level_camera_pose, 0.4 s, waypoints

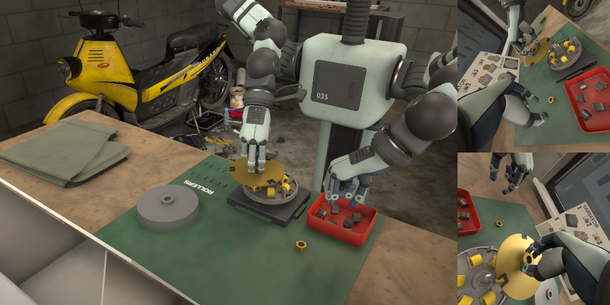R 62 387 636, -2 100 0, -20 -1 -98, 19, tips 13 23 104, 21 54 105, 5 55 106, -8 36 47. L 205 391 522, 0 100 0, 99 0 -17, 14, tips 13 -21 105, 13 -58 106, 6 -36 62, -9 -34 55. Base. Camera 519, 0 49 87, 100 -1 0
R515597409498600500480499402019t500500500i500500500m500500500r500500500 L551598380500600500599500483014t500500500i500500500m500500500r500500500 B500500500

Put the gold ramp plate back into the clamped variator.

R524597420497600500478500402004t503531487i497485494m500484493r500499501 Lr500501499
